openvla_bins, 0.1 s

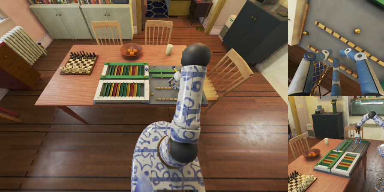R 240 -87 858, -25 52 81, 97 16 20, 22, tips 0 -19 147, 16 9 146, -16 10 146. Base. Head 0 57. Camera 783, 0 -54 -84

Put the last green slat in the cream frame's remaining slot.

147 128 128 128 132 127 40 128 128 128 128 128 128 128 128 128 128 128 128 128 128
